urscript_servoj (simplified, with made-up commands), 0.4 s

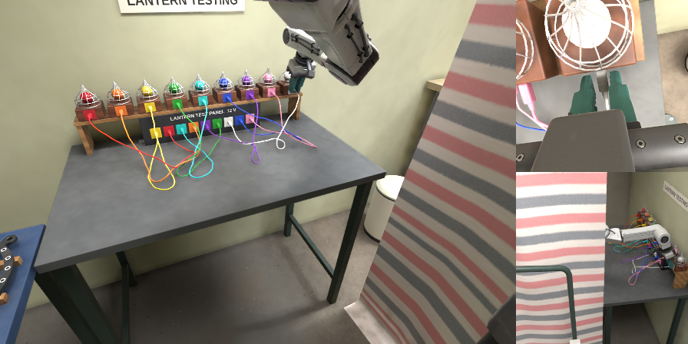R joints 64 59 -71 71 55 -73 0, 917 -376 976, 39 0 -92, -1 -100 0, 19. Torso joints 553. Base. Camera -33 187 1309, 76 -33 -56, -39 -92 1
servoj([1.1255, 1.0299, -1.2400, 1.2396, 0.9541, -1.2666, -0.0027])
rq_move(202)
set_torso([0.553])
set_base([0.000, 0.000, 0.0000])

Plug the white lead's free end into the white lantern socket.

servoj([1.1287, 1.0266, -1.2391, 1.2408, 0.9517, -1.2598, -0.0067])
rq_move(196)
set_base([0.000, 0.000, -0.0004])
